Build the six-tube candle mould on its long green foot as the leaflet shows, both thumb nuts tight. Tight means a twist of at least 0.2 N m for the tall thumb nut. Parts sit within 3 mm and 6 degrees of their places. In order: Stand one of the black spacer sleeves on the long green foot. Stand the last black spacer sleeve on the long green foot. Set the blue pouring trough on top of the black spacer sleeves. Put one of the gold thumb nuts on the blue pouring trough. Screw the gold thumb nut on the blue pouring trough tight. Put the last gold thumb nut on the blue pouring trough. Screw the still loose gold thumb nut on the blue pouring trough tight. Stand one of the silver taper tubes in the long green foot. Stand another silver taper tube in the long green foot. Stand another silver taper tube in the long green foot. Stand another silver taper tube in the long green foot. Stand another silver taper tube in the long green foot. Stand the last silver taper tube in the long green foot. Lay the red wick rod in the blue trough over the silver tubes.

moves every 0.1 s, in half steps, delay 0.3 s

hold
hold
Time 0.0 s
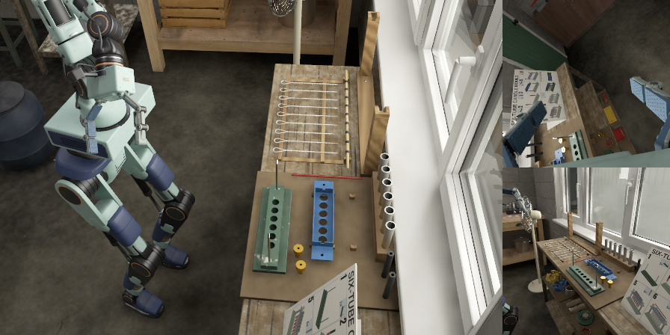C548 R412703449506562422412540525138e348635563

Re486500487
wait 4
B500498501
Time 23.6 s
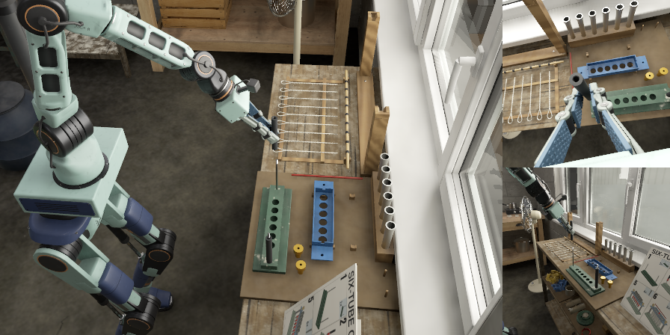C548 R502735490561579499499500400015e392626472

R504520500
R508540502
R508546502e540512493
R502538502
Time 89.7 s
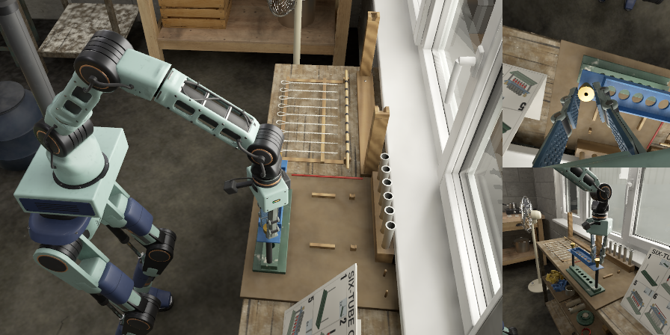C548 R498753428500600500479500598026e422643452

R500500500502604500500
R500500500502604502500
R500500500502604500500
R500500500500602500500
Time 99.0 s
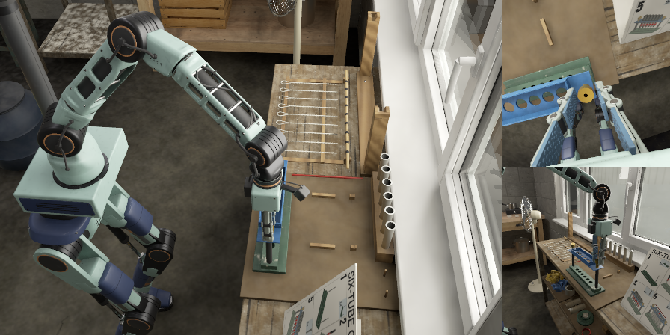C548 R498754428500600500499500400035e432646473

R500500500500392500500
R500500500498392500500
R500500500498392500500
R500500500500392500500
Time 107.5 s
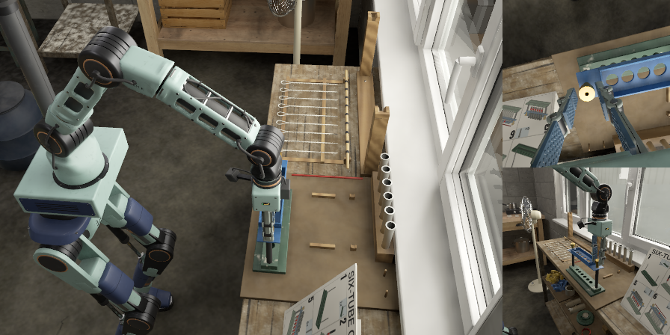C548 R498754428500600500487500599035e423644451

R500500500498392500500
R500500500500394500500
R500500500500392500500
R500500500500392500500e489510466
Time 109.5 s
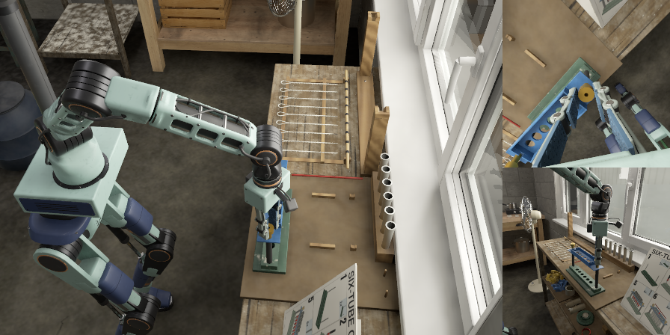C548 R498754428500600500437500422027e418649434

R500500500500604500500
R500500500500608500500
R500500500500608500500
R500500500500608500500
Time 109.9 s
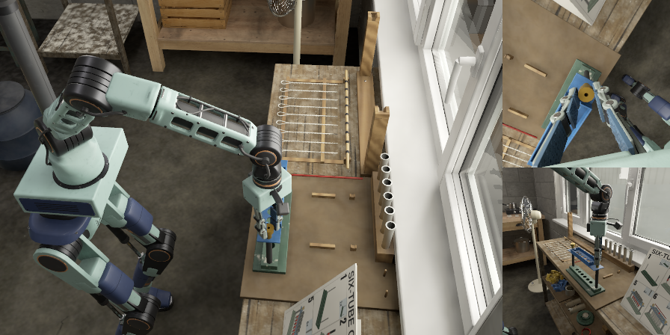C548 R498754428500600500410500456026e419647439

R500500500500608500500
R502500500500608500500
R502500498500608500500
R502500498500610500500
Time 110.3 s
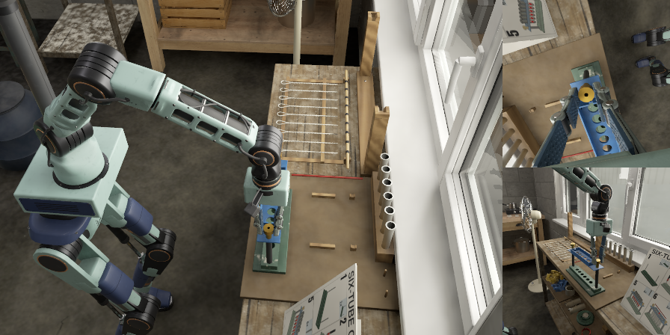C548 R498754428500600500407500536026e420645445

R502500498500606500500
R502500498500608500500
R502500498502608500500
R502500498502608500500
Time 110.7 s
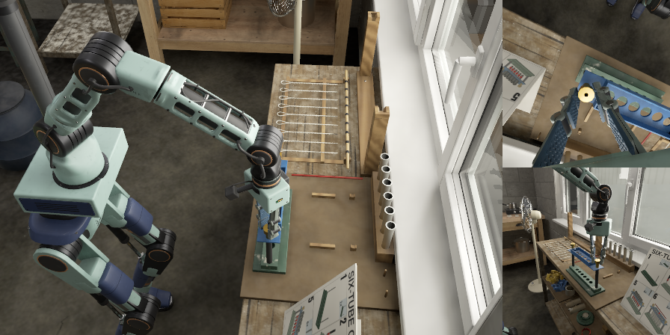C548 R498754428500600500463500593026e423644451

R502500498500608500500e506500518
R502500498500608500500
R502500498500608500500
R502500498500608500500
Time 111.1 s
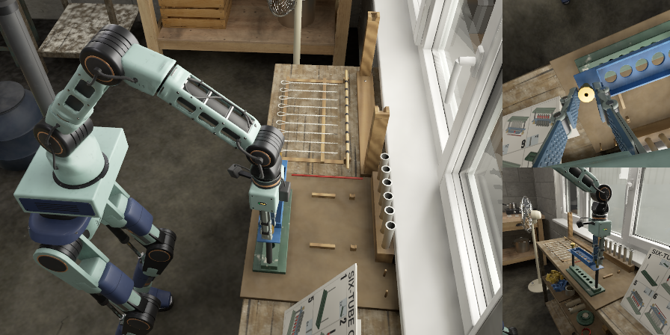C548 R498754428500600500543500591026e424644456

R502500498500610500500
R502500498500608500500
R502500498500608500500
R502500498500608500500
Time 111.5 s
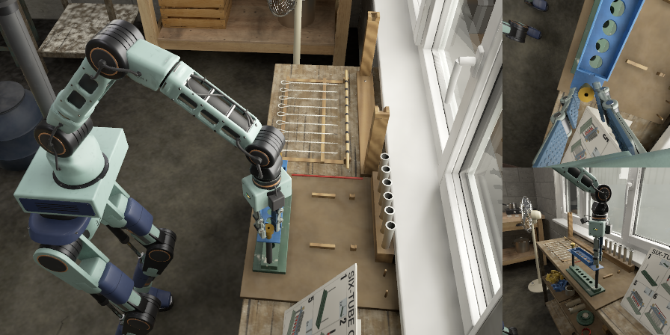C548 R498754428500600500595500530026e427644461

R502500498500608500500
R502500498500608500500
R502500498500608500500
R502500498502608502500
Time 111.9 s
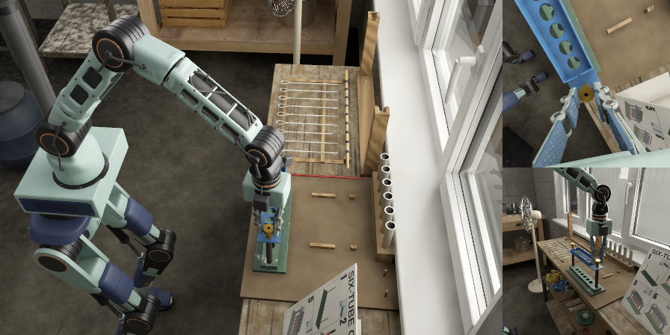C548 R498754428501600500587500451026e429644467

R502500498502606502500
R502500498500600500514
R502500498500562500509
R500500498500522500500
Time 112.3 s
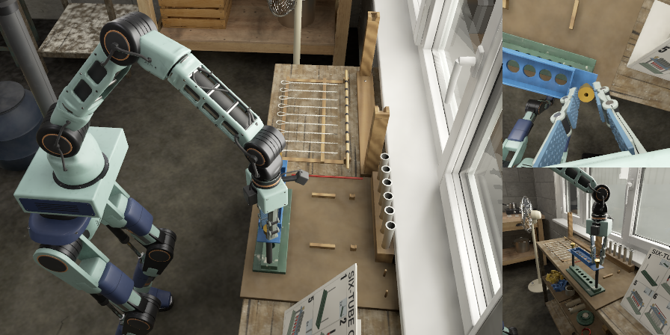C548 R498754428500600500523500403026e432646472

hold
R498500500500492500500
R500500502500454500500
R500500500498414500500
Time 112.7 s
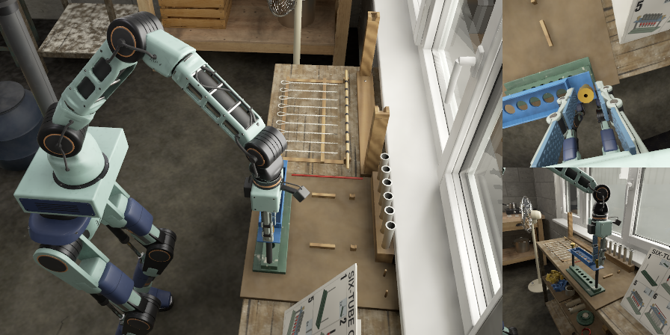C548 R498754428501600500484500401035e433647474

R500500500498396500500
R500500500500392500500
R500500500500392500500
R500500500498394500500
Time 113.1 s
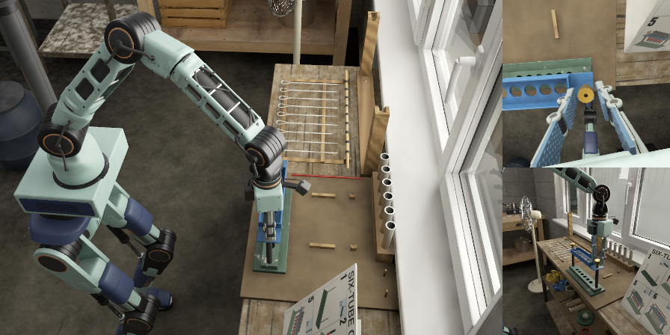C548 R498754428501600499528499404035e431646471

R500500500498394500500
R500498500500394500500
R500498500500392500500
R500500500500392500500
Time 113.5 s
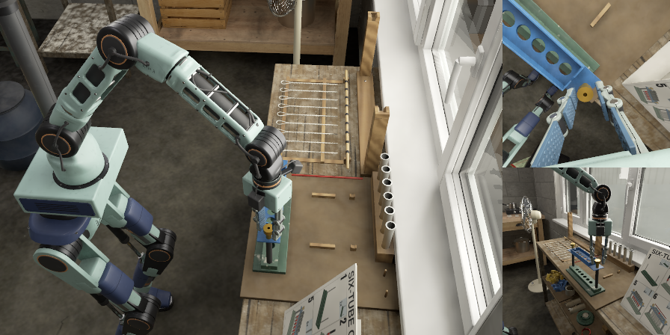C548 R498754428500600499589499454035e428644466

R500500500500394500500
R500500500500392500500
R498500500498394500500e487498470
R498500500498396500500
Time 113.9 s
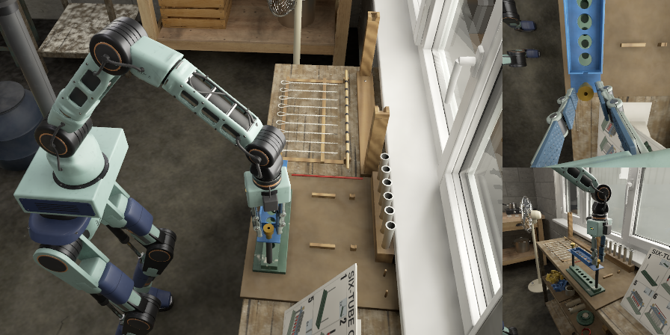C548 R498754428500600500594500534035e426644460

R500500500500394500500
R500502500500392500500
R500502500500394500500
R500500500500402500500
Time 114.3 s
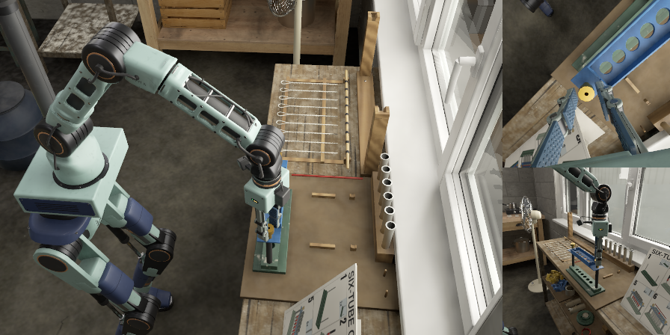C548 R498754428500600499540501591035e424644454

R500498500500438500500
R500500500500478500500
hold
hold
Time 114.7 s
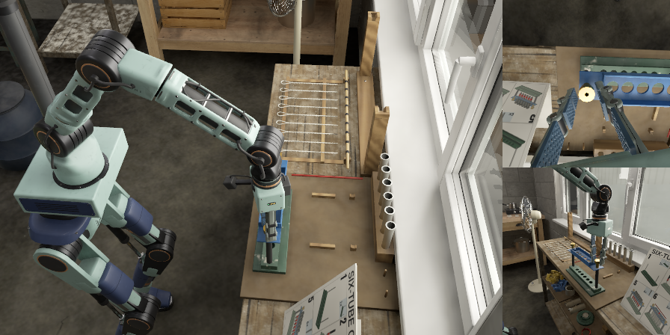C548 R498754428500600500467500594035e422644450

R500500502500502500478
hold
R500498500500500500500
hold
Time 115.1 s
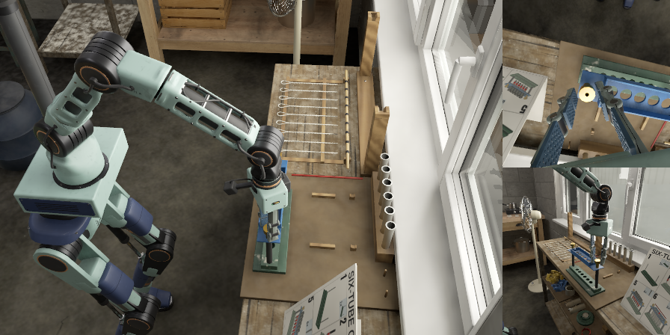C548 R498754428500600500464500593035e422644450

hold
hold
R500498498500506500500
R500500498500542500500
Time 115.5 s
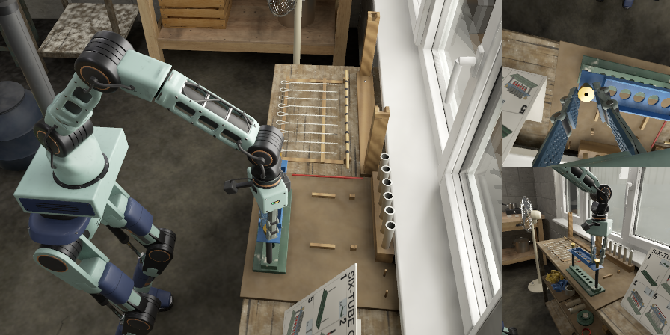C548 R498754428500600500464500593026e422644450

R500500498500582500500
R500500498500600500500
R500500498502602500500
R500500498502602500500
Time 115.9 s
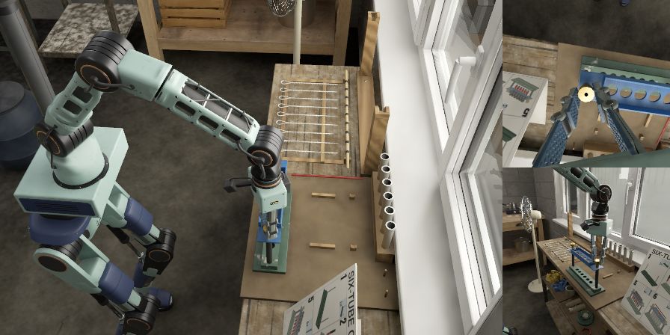C548 R498754428500600500485500599026e423644452

R502500498500604500500
R502498498500604500500
R502498498500602500500
R502498498500602500500
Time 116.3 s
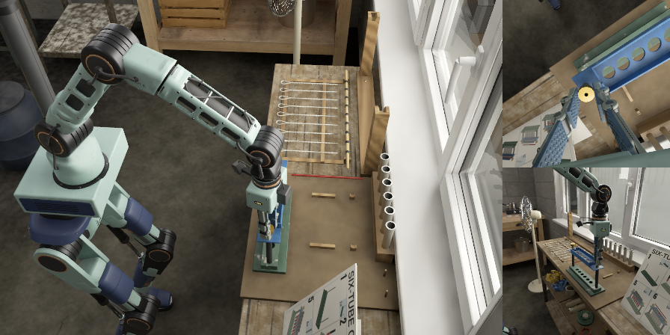C548 R498754428500600500559500581026e425644457

R502498498500602500500
R502498498500600500500
R502498498500602500500
R502498498500602500500
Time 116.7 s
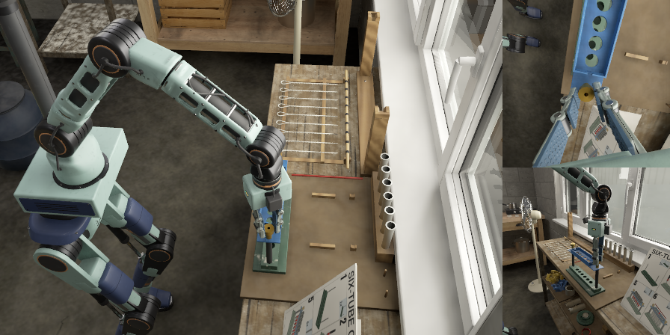C548 R498754428500600500599500516026e427644462

R502498498500600500500
R502498498500578500500
R502498498498554500500
R502498500498542498500
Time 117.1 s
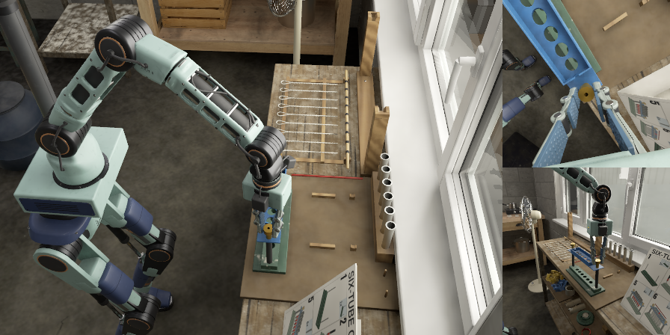C548 R498754428500600500582500443026e430645467

R504498498500540498500
R504498498500540498500
R504498498500538500500
R504498498500530500500
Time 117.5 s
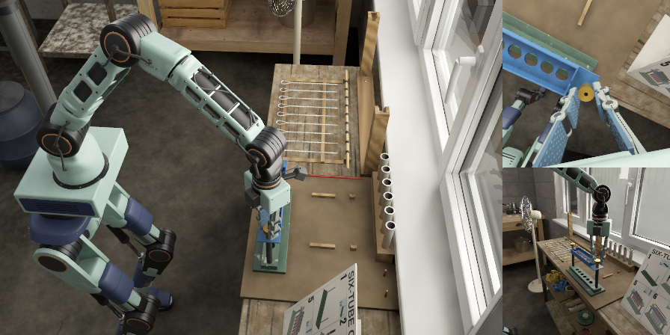C548 R498755428500600500552500415026e431645470

R500500500500498500500
hold
hold
hold
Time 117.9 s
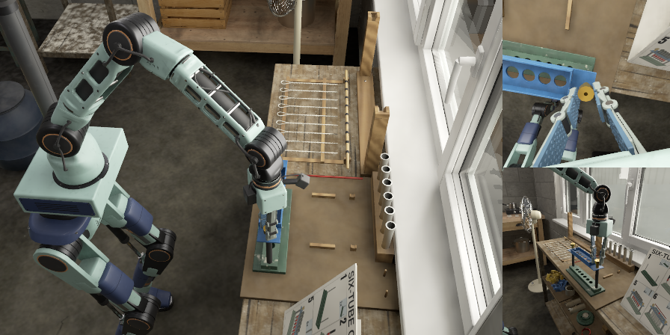C548 R498755428500600500532501405026e431646471

hold
R500500500500498500518
hold
R500500500
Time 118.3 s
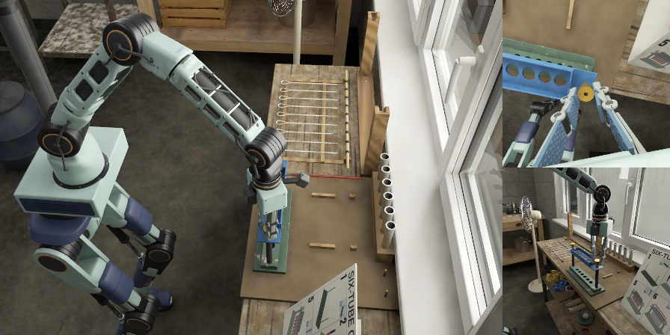C548 R498755428500600500536501407026e431646471

hold
hold
hold
R500480500
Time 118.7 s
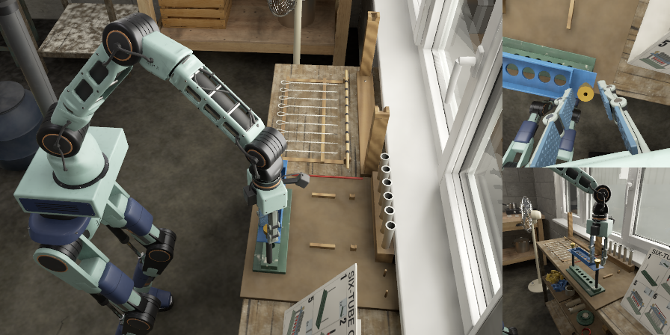C548 R498755428500600500537501407044e431646471

R504460500500500498500
R524452504502504494503
R548460507504512488494
R574484511506518482500
R590504512506520478491
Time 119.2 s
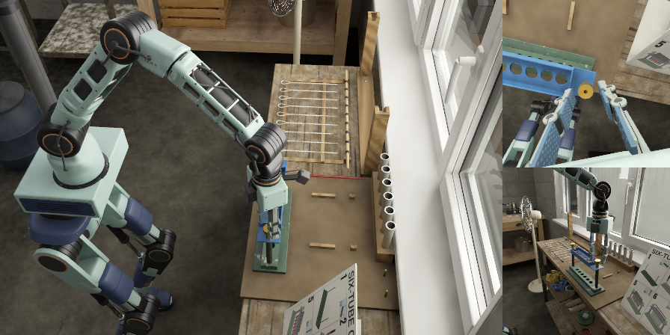C548 R499749428501600500536500407044e429644471

R596516512506522476500
R598518512504522474500
R598516512503522472500
R598516512501524472500
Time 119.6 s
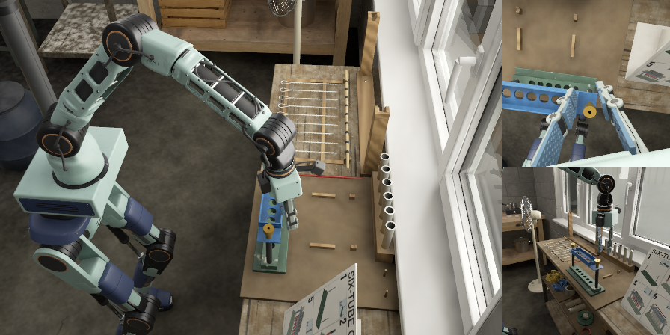C548 R515746430515599503524500403036e434648470

R594516512502524474500
R596516514500522474500
R598516512499522472500
R594516510497522472500
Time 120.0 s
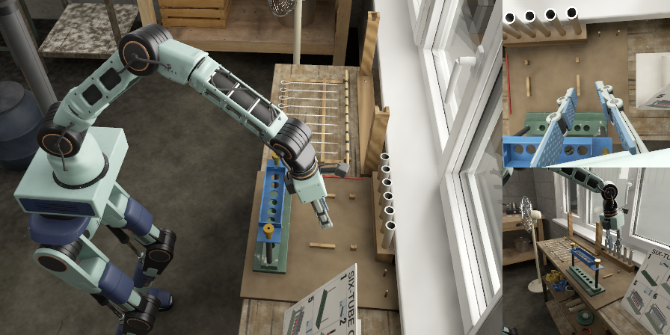C548 R536750433534594501506499400036e440655471

R588514510498522474500
R578512511498518478500
R560510507498514482500
R540506503498510486500
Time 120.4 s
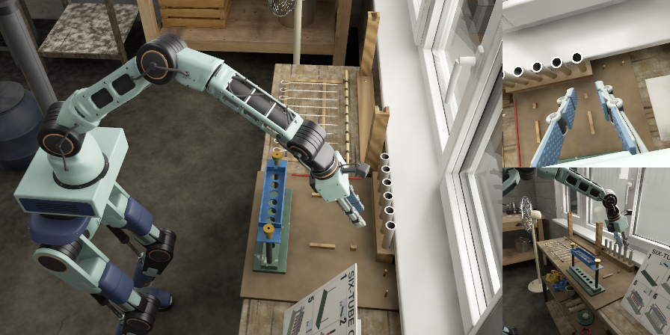C548 R557753436550586494490499401036e447664475

R520502502
hold
hold
R500500500
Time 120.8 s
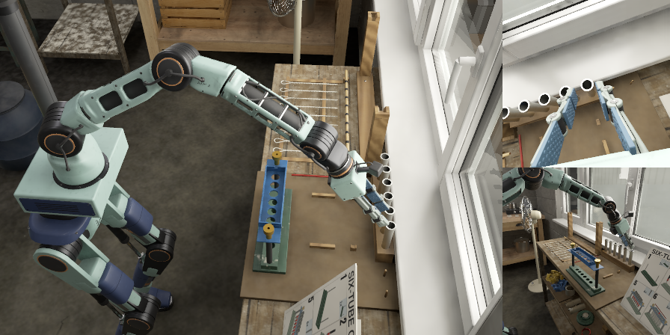C548 R569755438559580488480500402036e451669478

R502504500
R512516496500502500500
R522530492
R526536492
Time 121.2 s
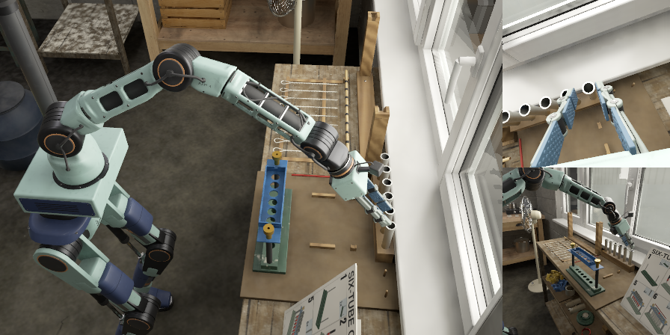C548 R569755438559580488480500402036e451669477

R522530492
R512516496
hold
hold
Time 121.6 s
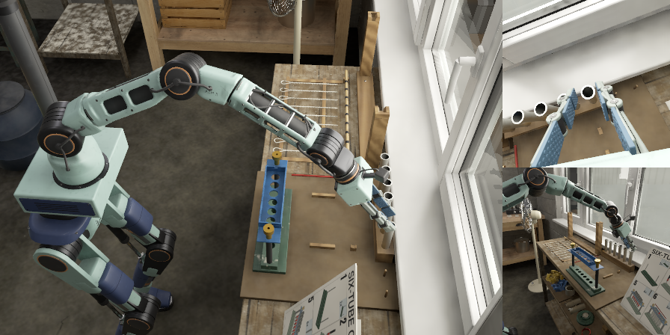C548 R574762436559580487480500402036e455678476

R500500500500500500483
hold
hold
hold
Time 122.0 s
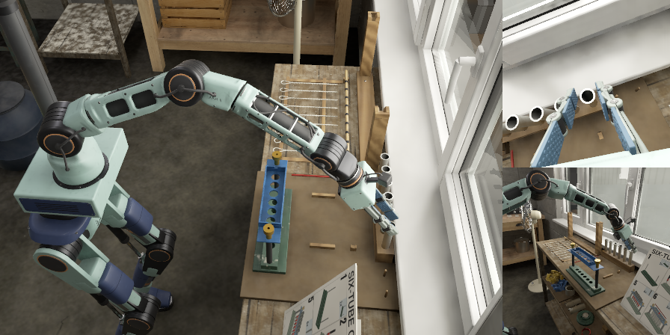C548 R574763436559580487480500402036e455679476

hold
R500500500500500500492
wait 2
R500480500
R500456500
R498430500
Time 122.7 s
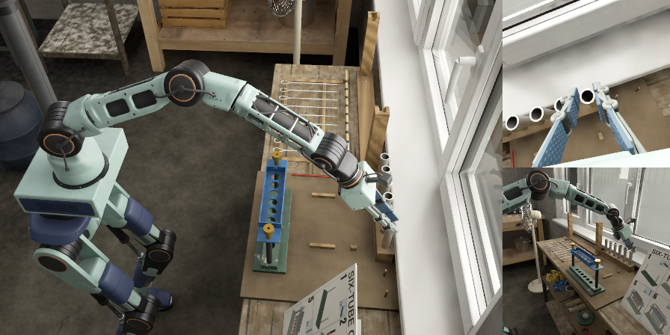C548 R575763436559580487480500402026e455679475

R496416500
R482412502
R464414503500498500500
R440432503
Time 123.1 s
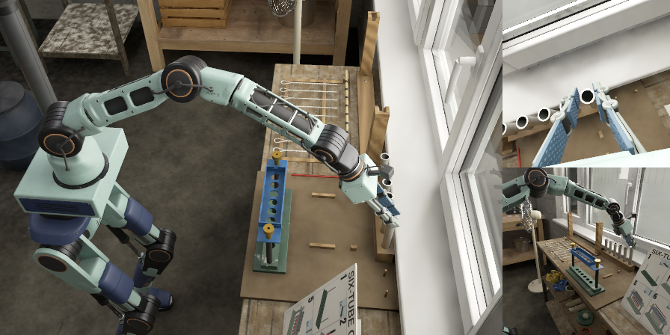C548 R574752436559580487480500402026e453673476

R418452504500498502500
R408464506500496502500
R406466508500496502500
R408466504500496502500
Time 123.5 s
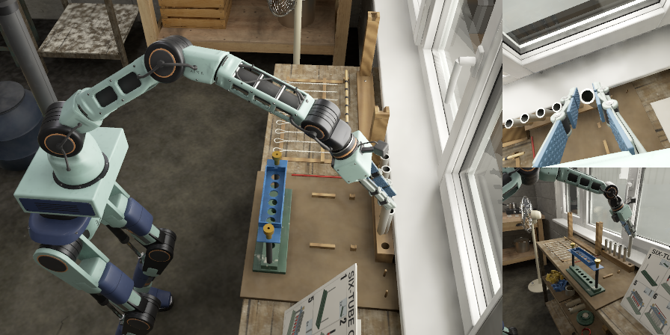C548 R564735436560579488480500402026e442656479

R408462504
R408460506500496504500
R410462506
R408466504500496502500
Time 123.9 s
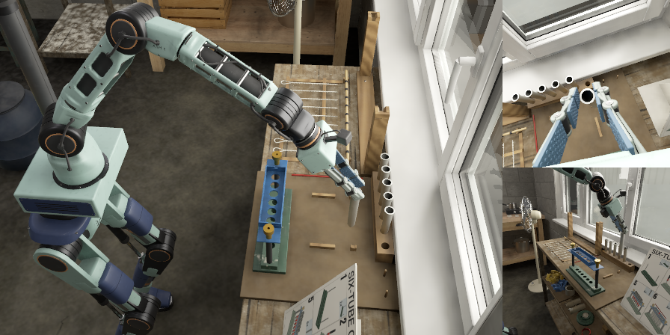C548 R544727437560579489483499401026e424640480

R406470504
R404476506500496502500
R404486504
R410498504500496502500
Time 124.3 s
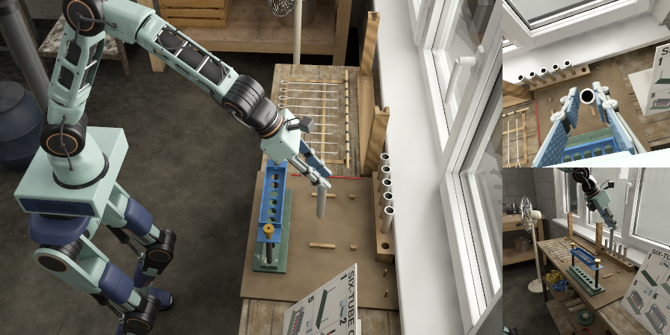C548 R524719438560579491486499401026e405630479

R420506504
R448516501
R474522500
R492516500
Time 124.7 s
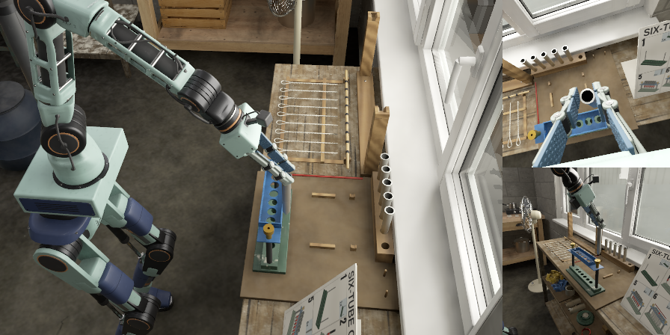C548 R504716439561579492489499401026e385625476

hold
hold
hold
R502518502
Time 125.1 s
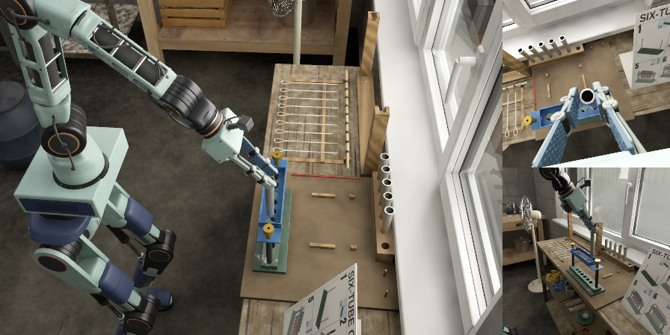C548 R498720440560580492489499401026e383624476

R502536506502498502500
R502552506
R502560502500500500500
R500568500
